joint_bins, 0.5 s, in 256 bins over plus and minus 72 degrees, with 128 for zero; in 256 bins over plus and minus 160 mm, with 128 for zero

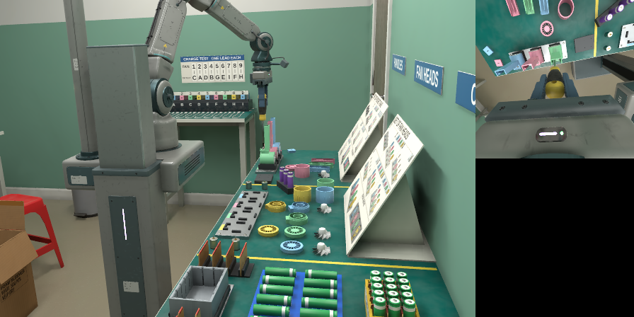R joints 10 25 -37 108 18 53 42, 422 -297 1062, 0 -1 -100, -99 12 0, 31. Torso joints 583. Base. Camera -1285 -549 1285, 95 20 -24, 20 -98 -4

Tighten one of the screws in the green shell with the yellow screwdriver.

146 124 152 128 116 125 34 1 128 128 128 128
